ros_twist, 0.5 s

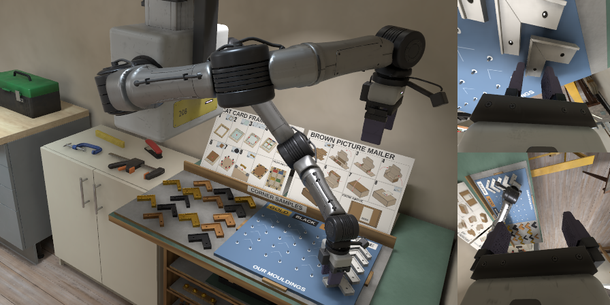R 584 -36 589, 0 0 -100, 0 -100 0, 94. L 527 106 57, 0 1 -100, 71 -71 -1, 33. Base. Camera 732 -906 902, -46 78 -43, 84 53 7

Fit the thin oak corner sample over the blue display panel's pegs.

right_twist: {linear: {x: 0.000, y: 0.000, z: 0.000}, angular: {x: 0.00, y: 0.00, z: 0.00}}
right_gripper: {position: 0.094}
left_twist: {linear: {x: -0.148, y: -0.011, z: 0.060}, angular: {x: 0.00, y: 0.00, z: 0.00}}
left_gripper: {position: 0.024}
cmd_vel: {linear: {x: 0.000, y: 0.000}, angular: {z: 0.000}}
